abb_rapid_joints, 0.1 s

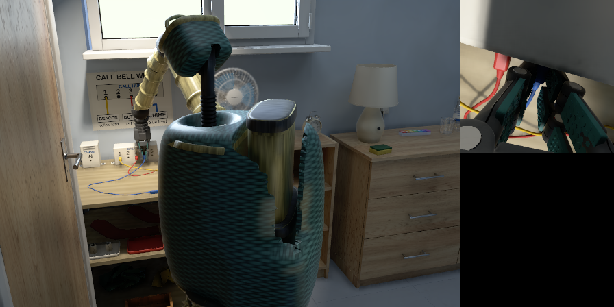R joints 143 30 -30 91 -4 -43 24, 633 -717 54, 0 0 -100, -88 -47 0, 13. Torso joints 488. Base. Camera -283 1027 707, 24 -92 -32, -97 -25 -1
MoveAbsJ [143.5,29.8,-30.2,91.4,-3.8,-43.0,23.7], vmax, fine, tool0;
g_MoveTo 12.8;
Set_torso [487.9];
Set_base [0.0,0.0,0.0];

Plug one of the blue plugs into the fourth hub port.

MoveAbsJ [142.9,30.2,-30.1,90.3,-3.9,-43.1,23.4], vmax, fine, tool0;
g_MoveTo 0.0;
Set_base [0.1,0.0,0.0];
